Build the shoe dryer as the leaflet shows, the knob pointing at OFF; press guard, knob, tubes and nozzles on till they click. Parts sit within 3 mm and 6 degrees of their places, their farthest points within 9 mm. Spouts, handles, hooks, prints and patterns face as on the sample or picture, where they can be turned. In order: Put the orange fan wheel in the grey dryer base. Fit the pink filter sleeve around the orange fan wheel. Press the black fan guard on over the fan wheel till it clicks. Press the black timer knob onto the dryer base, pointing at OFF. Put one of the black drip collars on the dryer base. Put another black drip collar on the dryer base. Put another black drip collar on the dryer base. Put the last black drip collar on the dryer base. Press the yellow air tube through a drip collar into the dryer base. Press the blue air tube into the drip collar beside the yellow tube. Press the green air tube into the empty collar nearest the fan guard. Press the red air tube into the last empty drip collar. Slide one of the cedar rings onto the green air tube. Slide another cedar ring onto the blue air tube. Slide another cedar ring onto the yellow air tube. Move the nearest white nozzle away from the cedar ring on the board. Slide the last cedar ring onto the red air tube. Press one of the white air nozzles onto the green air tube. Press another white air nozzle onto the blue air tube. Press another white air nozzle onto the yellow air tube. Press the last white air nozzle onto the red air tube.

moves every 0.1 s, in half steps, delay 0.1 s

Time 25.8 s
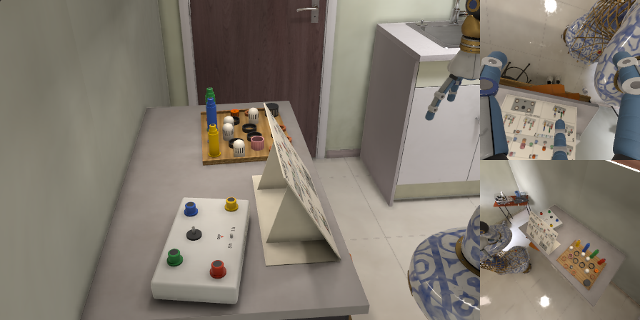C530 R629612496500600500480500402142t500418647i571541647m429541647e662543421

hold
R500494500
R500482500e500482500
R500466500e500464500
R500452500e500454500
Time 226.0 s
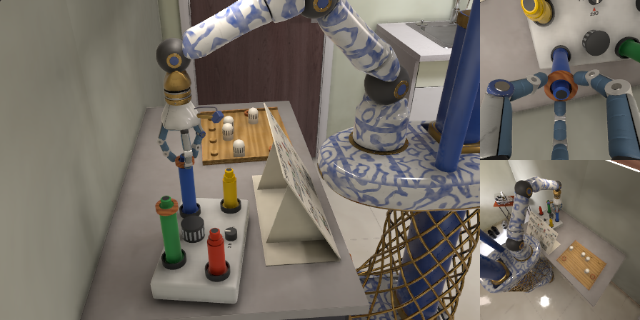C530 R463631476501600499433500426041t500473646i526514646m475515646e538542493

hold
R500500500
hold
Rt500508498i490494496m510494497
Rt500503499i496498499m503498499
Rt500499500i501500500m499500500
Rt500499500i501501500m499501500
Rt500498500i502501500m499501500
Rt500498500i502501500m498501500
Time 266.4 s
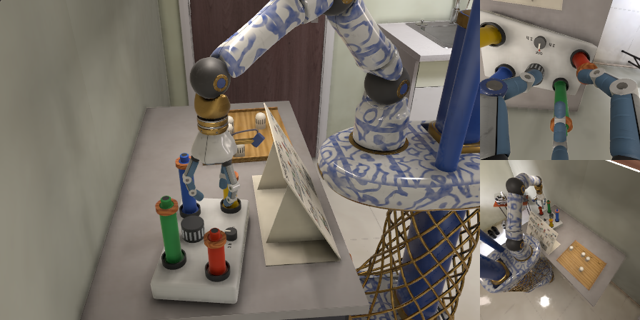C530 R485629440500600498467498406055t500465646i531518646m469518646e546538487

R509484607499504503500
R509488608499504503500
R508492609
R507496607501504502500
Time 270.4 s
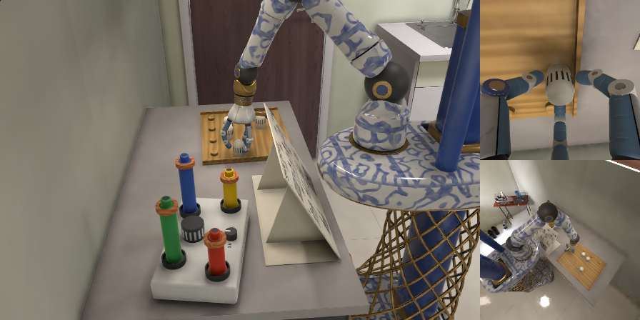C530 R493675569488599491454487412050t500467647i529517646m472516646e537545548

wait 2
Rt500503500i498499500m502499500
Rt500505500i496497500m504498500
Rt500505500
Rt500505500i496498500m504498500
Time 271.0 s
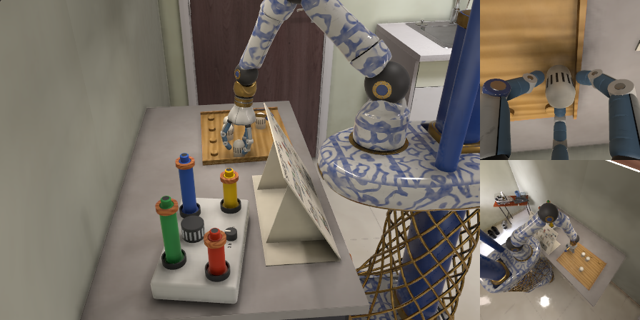C530 R493675570488599491454487412047t500469647i528516646m473516646e537545549

Rt500505500i496498500m504498500
Rt500505500i496498500m504498500
Rt500505500i496498500m504498500
Rt500501500i499499500m501499500
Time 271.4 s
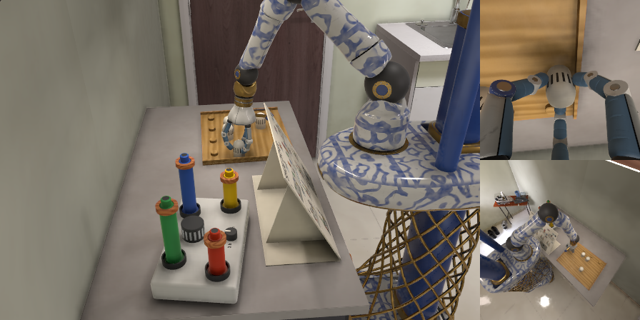C530 R493675570488599491454487412037t500474647i523514647m477514647e537545549

Rt500512495i485491493m516490493
Rt500524487i471483482m529482481
R500498500t500531482i463479473m537478472
R500486500i465480474
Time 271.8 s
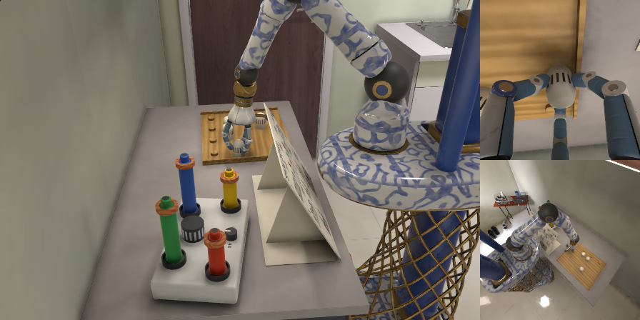C530 R493675570488599491454487412033t500477646i521513646m478513646e537545549

R499470498
R500444494
R499424487m535479474
R499412477e537452446
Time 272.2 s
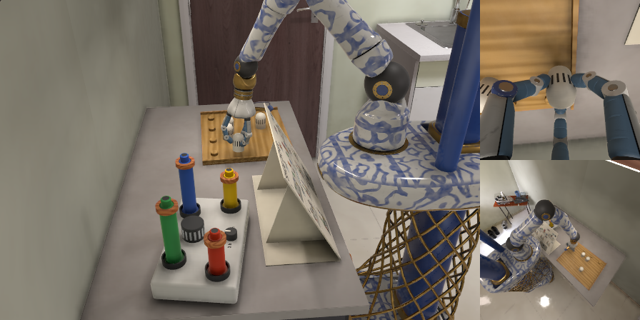C530 R492667569488599492454487412032t500477646i521513645m479513646e540541546

R498408462e541452440
R495412446e546454443
R494420433502500499500e547460446
R494432421
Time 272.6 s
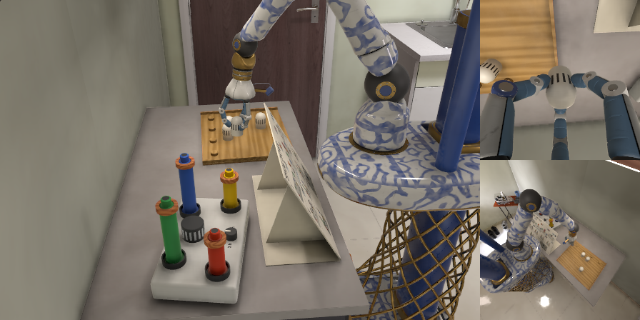C530 R492648560487599492454487412032t500477646i521513645m479513646e549531534

R492442411499500498500
R492454406
R491462402
R491470398499498498500
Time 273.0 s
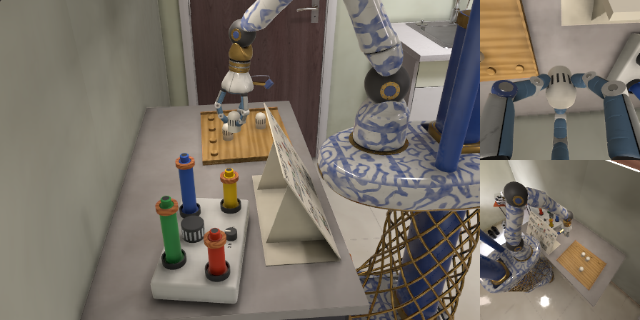C530 R491637541488599493454488412032t500477646i521513645m479513646e558525524

R490474396
R487476399
R485476398
R482476397
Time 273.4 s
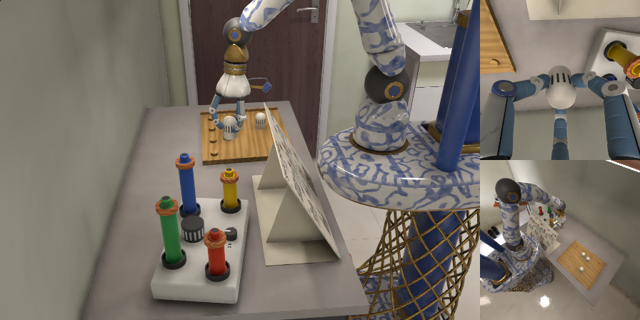C530 R489631519489599493454489412032t500477646i521513645m479513646e562523518

R478476399500500500500
R477476399
R475476400499500498500
R473476401
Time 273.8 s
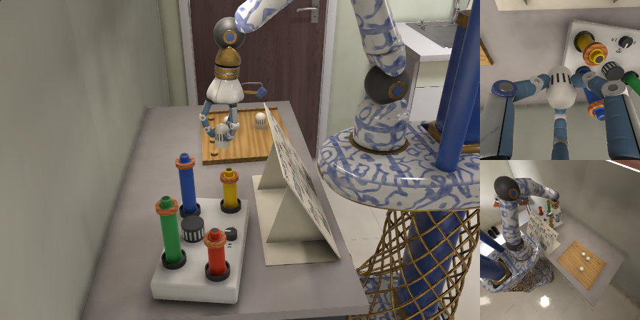C530 R484626497490599494454490412032t500477646i521513645m479513646e562524512

R469476402
R465478404
R464476405
R462476405
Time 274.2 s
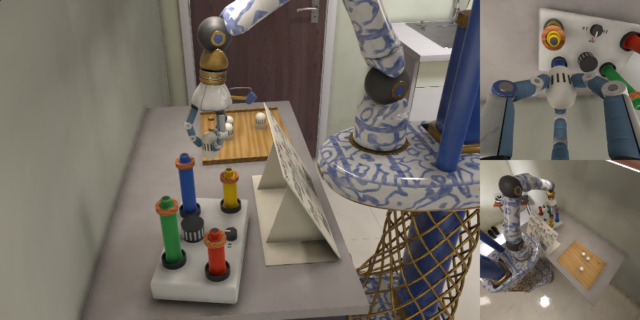C530 R478621476491599494454490412032t500477646i521513645m479513646e556527505

R460476406500500500500
R458478407
R457480405e459546446
R457482405
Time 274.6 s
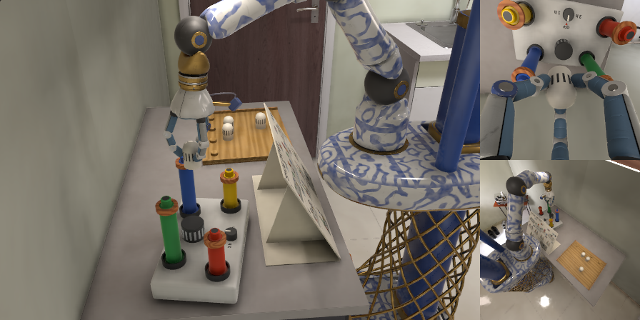C530 R469616456492599494454491412032t500477646i521513645m479513646e547534496

R457484405
R458492413
R464502428
R476510451
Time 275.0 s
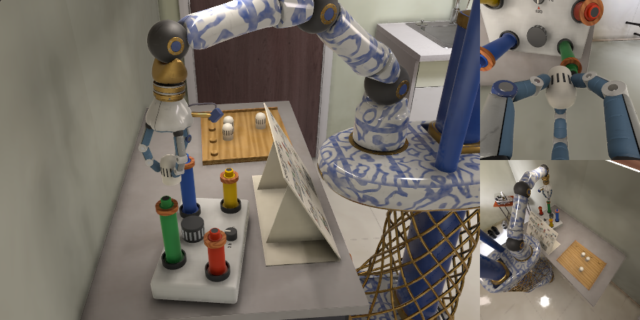C530 R461613437492600494454491412032t500477646i521513645m479513646e537548484

R488514475
R496510491
hold
hold
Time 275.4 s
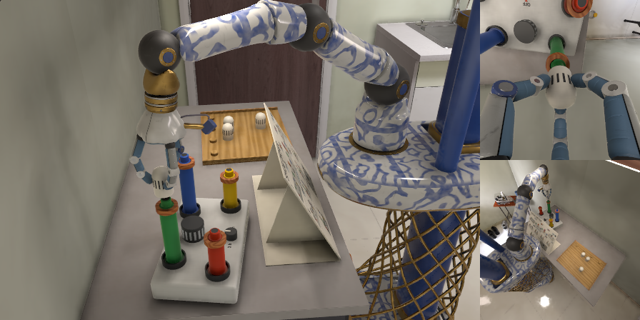C530 R459616432491599494454491412032t500477646i521513645m479513646e533556479

hold
Ri464481475m535478474
hold
R501506502
R502516504500498500500
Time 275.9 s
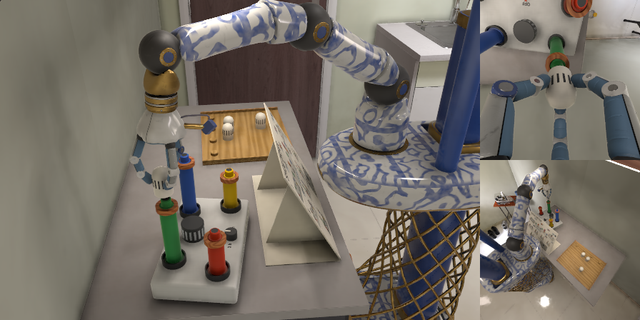C530 R459616432491599494454490412032t500477646i521513646m478513646e533555479

R502520504
R501520502
R500522500498500501500
R500526500
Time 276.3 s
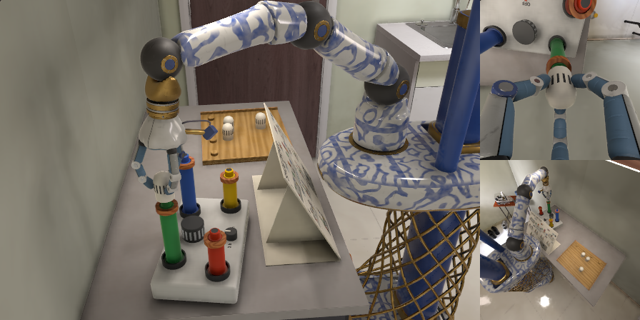C530 R459620432491599493455490411032t500477646i521513645m478513646e533555480

R501526502
R498528501
R498528501
R498528501
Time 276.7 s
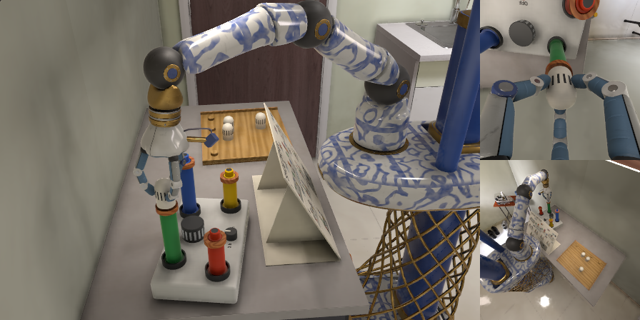C530 R459624432491599492455489411032t500478645i520514645m478513646e533554480

R498530501i466478475m536479474
hold
hold
R497518499
R497508499
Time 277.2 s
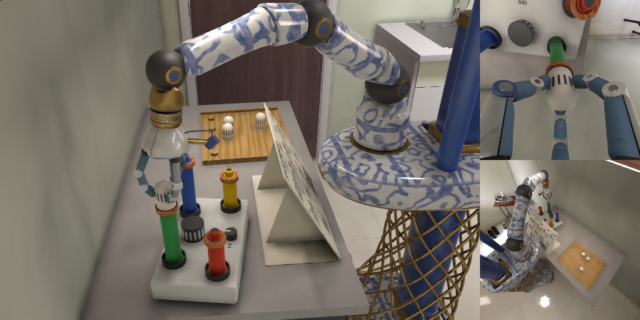C530 R459624432490599492455488411032t500479645i520514645m478514645e534554480

R497500499
R498494501
R498494501
hold
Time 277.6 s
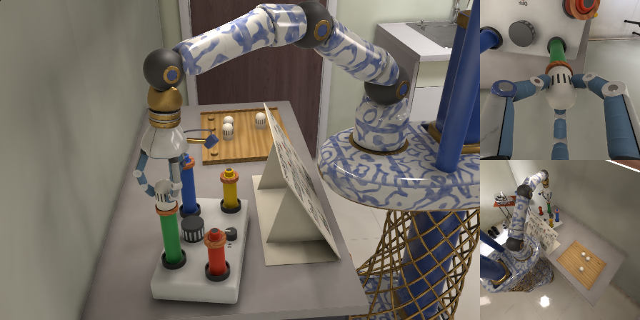C530 R459624432491599493455489411032t500478645i520513645m478513646e533555480

hold
Rt500515493i481488490m520488490
Rt500501500i499500500m501500500
Rt500499500i501500500m499500500
Rt500499500i501501500m499501500
Rt500499499i501501499m499501499
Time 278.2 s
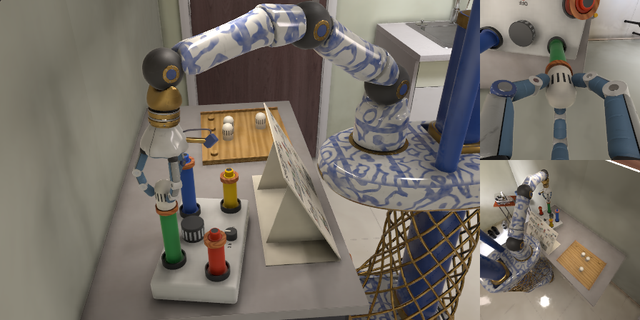C530 R459624432491599493455490411036t500475646i522514646m477514646e533555480

Rt500498499i501501499m498501499
Rt500494500i504502500m496502500
Rt500494501i505502501
Ri504501501
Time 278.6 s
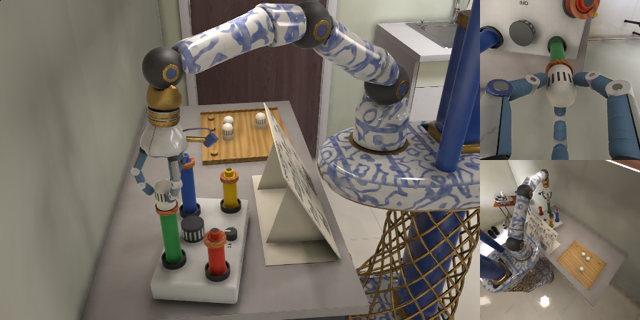C530 R459623432491599493455489411043t500471646i525515646m474515646e533555480

hold
R500490500t500499500
R500476500
R501460502
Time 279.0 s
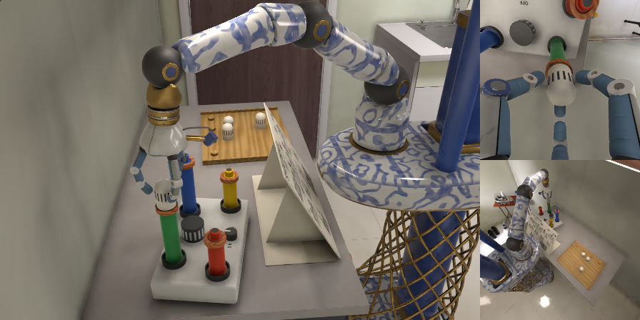C530 R459622432491599493455489411048t500468646i528516647m473516646e533555480

R501448502
R506450515
R513470538
R521490567500502500500
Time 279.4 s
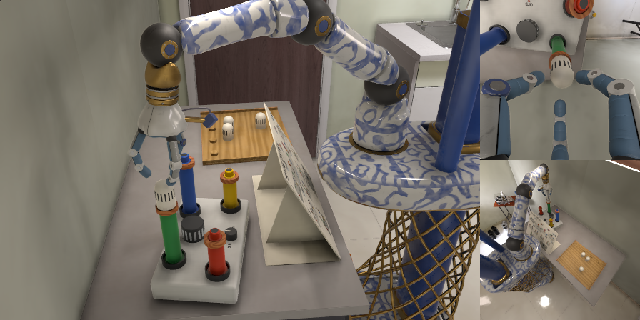C530 R460613434491599493455489411048t500468646i528516647m472516646e534553481

R527504588
R530512600501504497500
R531518604501506497500
R531520604501506497500
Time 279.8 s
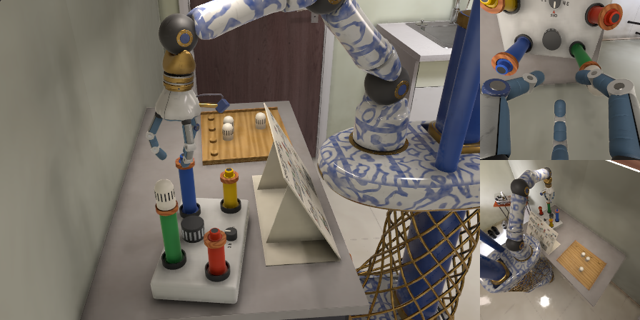C530 R465614453491599493453489412049t500468646i528516647m472516646e542540491

R531522604503508497500
R531524602502510495500
R529524603500510496500
R528524605501510497500
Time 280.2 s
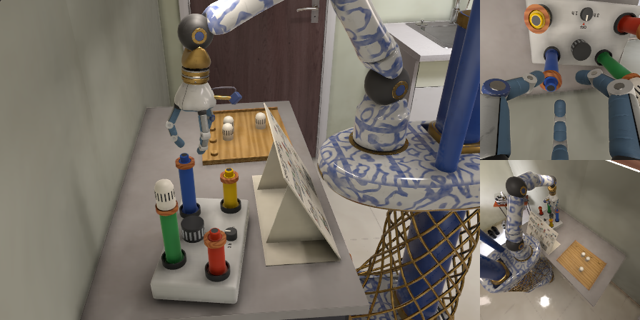C530 R471619475493600494447491416049t500468646i528516647m472516646e549531501

R528524605503510497500
R525524604502510495500
R522524603502510495500e509492522
R521524604501510497500
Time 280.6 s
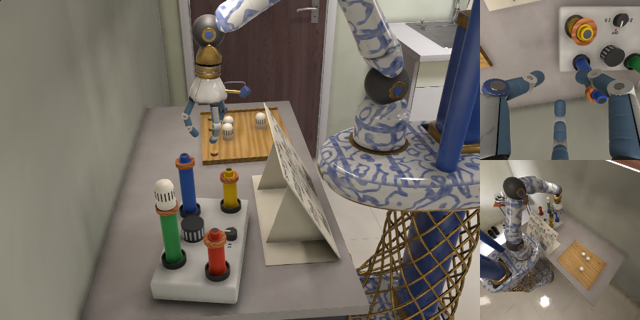C530 R476624497494600495441492420049t500468646i528516647m472516646e553528509

R519524605501510497500
R518526607503510497500
R513526607503510497500
R512524605503510497500
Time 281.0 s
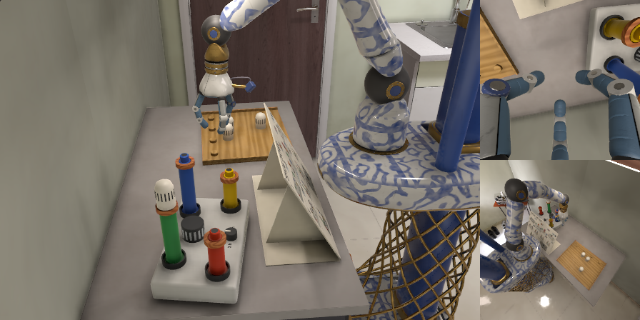C530 R480630520496600496435494424049t500468646i528516647m472516646e554527515

R511524606501510497500
R509524607502510499500
R504524606504510498500
R502524607503510497500
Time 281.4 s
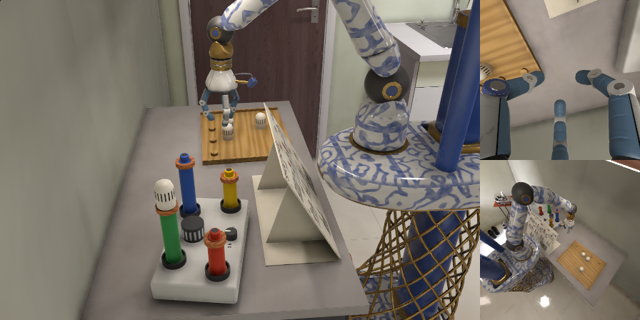C530 R482635543497600497430495429049t500468646i528516647m472516646e550529522

R502526607501510497500
R500526608502510499500
R500526606504510498500
R502530605504510498500
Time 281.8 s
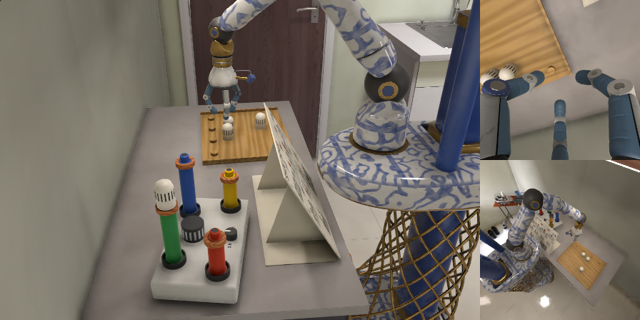C530 R482640566498600498425497434049t500468646i528516647m472516646e544534531

R502534605502508499500
R501540603502506499500e466548550
R499546600502504499500e467552552
R499554587
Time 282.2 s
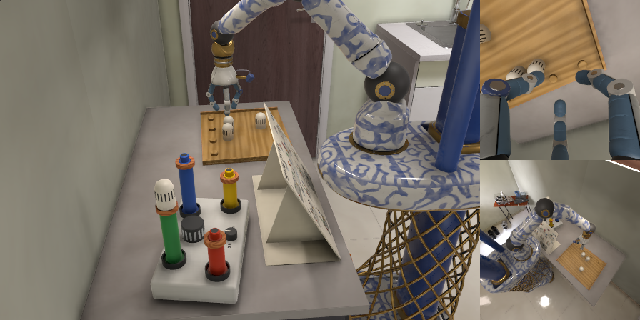C530 R482648588500600498421499438049t500468646i528516647m472516646e537543542

R501560573
R500556548
R498544522
R499526507503502501500
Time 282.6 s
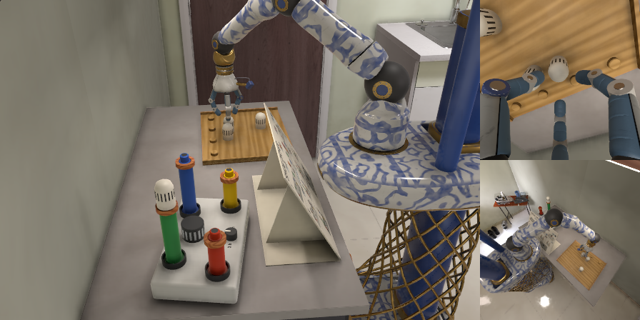C530 R482660601500600498421499439049t500468646i528516647m472516646e532554553

R500510500
hold
hold
R500500500
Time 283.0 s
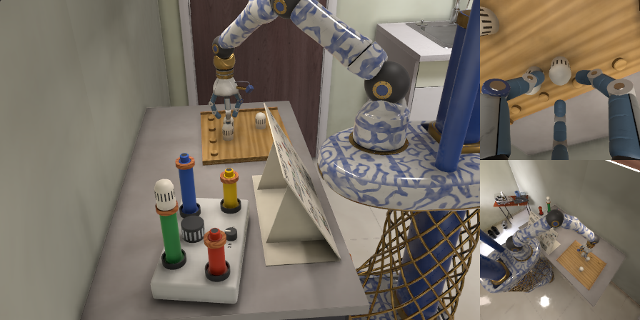C530 R482663602500600499420499439049t500468646i528516647m472516646e531556554

R500508500
R500522500
R500538500498500501500
R499552498
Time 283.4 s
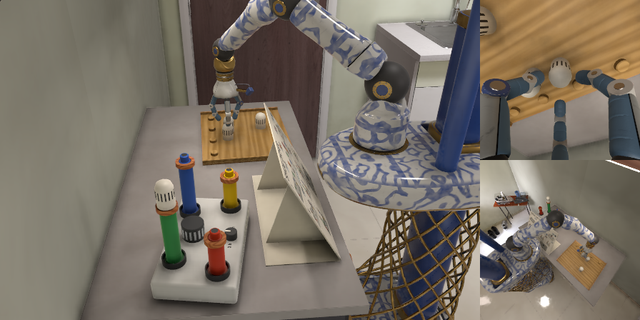C530 R482666602500600499420499439049t500468646i528516647m472516646e530557554

R500550500
R502538499
R500520500
R500508500
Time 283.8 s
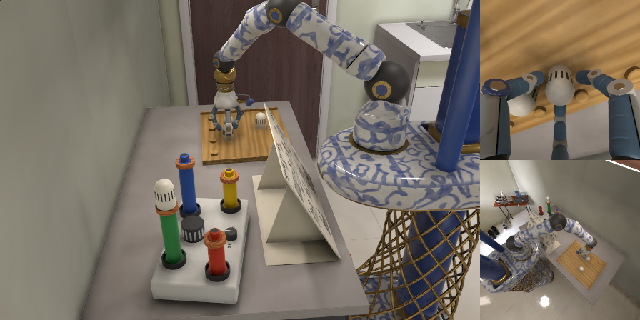C530 R482675601500600499420499439049t500468646i528516647m472516646e528562557

hold
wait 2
Rt500504500i496498500m503498500
hold
Rt500504500i496498500
